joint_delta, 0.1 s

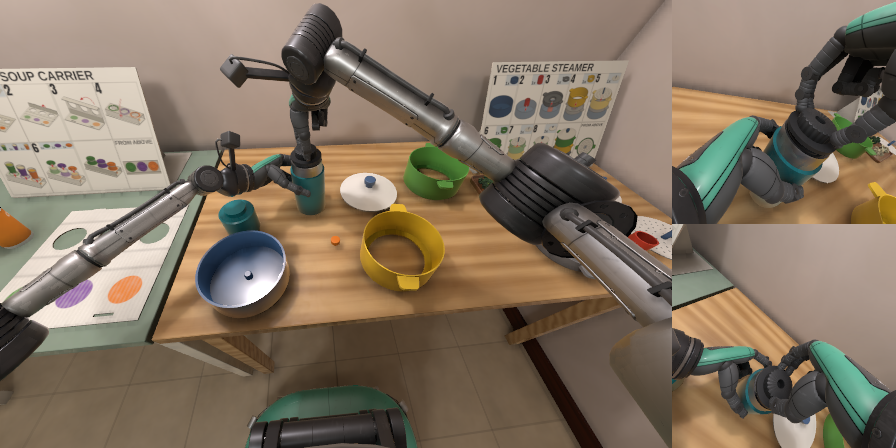R joints 88 15 -63 85 44 -89 51, 611 20 181, 0 -1 -100, 99 13 0, 40, tips 15 18 124, 24 73 125, 7 73 126, -10 43 56, -22 42 51. L joints 58 41 -55 89 94 -30 34, 612 23 89, -9 -88 -46, -99 10 0, 72, tips 15 -3 124, 24 -90 126, 7 -90 125, -10 -43 56, -22 -42 51. Torso joints 188. Base. Head -5 39. Camera 168 -7 448, 64 -6 -77, -8 -100 2

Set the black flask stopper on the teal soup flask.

R540425452427442369744485t503524494i498487497m499488496r500499500l501500500 L499501500501499502499485t501463495i499520499m500518497r500500500l500500500
